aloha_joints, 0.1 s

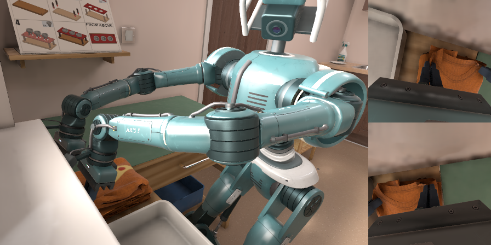R joints 78 22 -83 62 76 -67 21, 645 -115 75, 30 18 -94, 34 -94 -7, 3. L joints 92 10 -106 72 78 -69 83, 585 30 78, 32 4 -95, 28 -96 6, 4. Torso joints 351. Base. Camera 585 549 516, -40 -83 -39, -91 41 7
[1.597, 0.179, -1.853, 1.251, 1.367, -1.203, 1.447, 0.04, 1.370, 0.388, -1.454, 1.086, 1.327, -1.165, 0.373, 0.03, 0.351, 0.000, 0.000, 0.000]

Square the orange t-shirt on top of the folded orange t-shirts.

[1.588, 0.180, -1.856, 1.250, 1.359, -1.195, 1.450, 0.00, 1.361, 0.387, -1.455, 1.082, 1.323, -1.156, 0.372, 0.00, 0.351, 0.000, 0.000, 0.000]
